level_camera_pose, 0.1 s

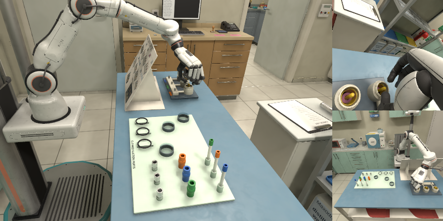R 137 474 1056, -5 99 -10, 86 0 -50, 14, tips 24 41 155, 24 92 157, 9 61 104, -14 59 91, -31 57 82. Base. Camera 541, 2 52 86, 100 -4 0
R534618514495599490586500450014t500500500i500500500m500500500r500500500l500500500 B500500500

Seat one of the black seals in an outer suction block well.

R534615514494599490586500450014m500501501r500500501l501499502
